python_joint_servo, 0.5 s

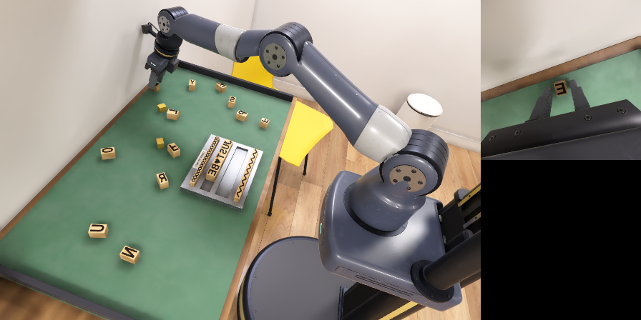R joints 18 78 18 5 67 -16, 778 -216 40, 31 -1 -95, -5 -100 0, 34. Torso joints 516. Base. Camera 351 536 627, 9 -68 -73, -94 -29 15
arm.servo_j([0.317, 1.358, 0.311, 0.091, 1.169, -0.284])
arm.gripper.move(0.034)
torso.move(0.516)
base.move(0.000, 0.000, 0.000)

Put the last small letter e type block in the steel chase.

arm.servo_j([0.317, 1.366, 0.307, 0.091, 1.166, -0.284])
arm.gripper.move(0.010)
